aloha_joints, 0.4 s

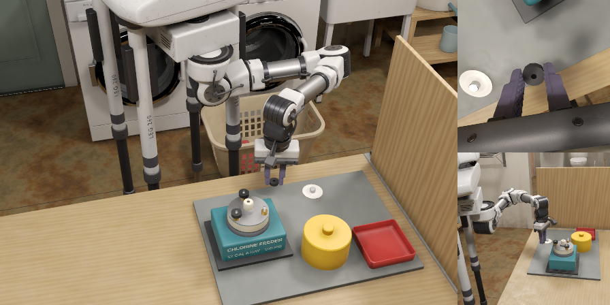R joints -72 93 75 139 76 97 -34, 545 11 83, 0 -1 -100, -57 -82 1, 25. Torso joints 593. Base. Camera 1411 -679 1110, -64 41 -65, 54 84 0
[-1.263, 1.626, 1.306, 2.433, 1.332, 1.687, -0.591, 0.22, 0.593, 0.000, 0.000, 0.000]

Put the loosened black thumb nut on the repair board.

[-1.289, 1.518, 1.445, 2.476, 1.501, 1.676, 0.034, 0.09, 0.593, 0.000, 0.000, 0.000]
